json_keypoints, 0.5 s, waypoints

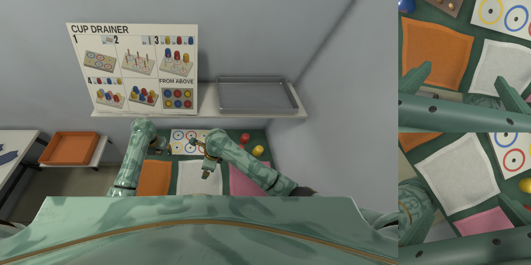R 301 -36 250, 1 11 -99, 97 -25 -2, 110. L 361 197 231, 0 0 -100, 0 -100 0, 110. Base. Head 0 58. Camera 81 0 868, 53 0 -85, 0 -100 0
{"right": {"points": [300.1, -49.4, 369.5, 238.0, -19.7, 251.7, 363.9, -51.9, 248.9]}, "left": {"points": [361.5, 197.5, 351.0, 361.3, 132.4, 231.0, 361.4, 262.4, 230.9]}, "base": [0.0, 0.0, 0.000], "head": [0.001, 1.012]}

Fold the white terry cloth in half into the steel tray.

{"right": {"points": [276.9, -100.0, 358.4, 212.4, -101.2, 238.1, 342.4, -100.6, 238.7]}, "left": {"points": [361.6, 197.5, 348.6, 361.5, 132.5, 228.6, 361.5, 262.5, 228.6]}, "base": [0.0, 0.3, 0.000]}
